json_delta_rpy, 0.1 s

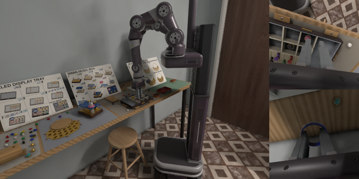R 444 -402 137, 1 -1 -100, 62 79 0, 28. L 306 197 74, 0 -1 -100, 52 85 -1, 17. Base. Camera 97 1113 497, 24 -90 -36, -97 -22 -7

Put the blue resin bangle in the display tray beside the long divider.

{"right": {"position": {"x": 0.4, "y": 3.1, "z": 23.8}, "grip": 0.32}, "left": {"position": {"x": 0.1, "y": 18.2, "z": 11.1}, "rotation": {"roll": 0.1, "pitch": 0.2, "yaw": 5.6}}}
